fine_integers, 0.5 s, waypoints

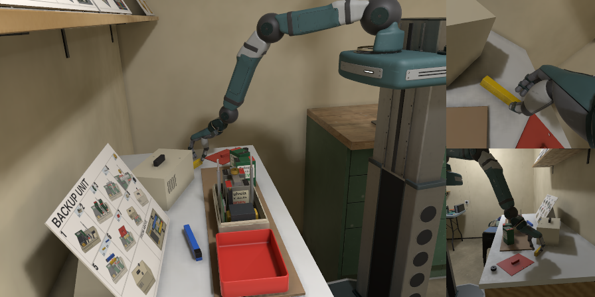R 586 -388 38, 14 -3 -99, 73 -68 13, 26, tips 15 26 125, 22 67 125, 4 67 125. Camera 785 1007 587, -20 -92 -35, -97 23 -5
58580,-38772,3803,27950,12226,1837,2630,1536,2592,12475,2154,6736,12536,444,6709,12544

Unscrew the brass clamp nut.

58595,-38773,3959,27956,12253,1852,5268,1524,-269,12575,1735,9765,12666,545,4542,9394
